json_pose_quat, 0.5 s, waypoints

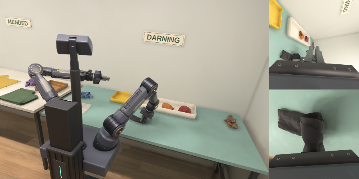R 449 -314 30, 0 34 -94, 0 -94 -34, 13. L 470 27 356, 63 -76 -18, -15 -34 93, 8. Base. Camera -791 -537 861, 89 23 -40, 28 -96 8
{"right": {"position": [0.449, -0.314, 0.030], "rotation": [0.173, -0.985, 0.000, 0.000], "gripper": 0.013}, "left": {"position": [0.470, 0.027, 0.356], "rotation": [0.559, 0.755, 0.136, 0.315], "gripper": 0.008}, "base": [0.000, 0.000, 0.000]}

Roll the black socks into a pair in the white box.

{"right": {"position": [0.449, -0.314, 0.029], "rotation": [0.174, -0.985, 0.001, -0.002], "gripper": 0.062}, "left": {"position": [0.470, 0.026, 0.356], "rotation": [0.560, 0.752, 0.144, 0.316], "gripper": 0.009}}
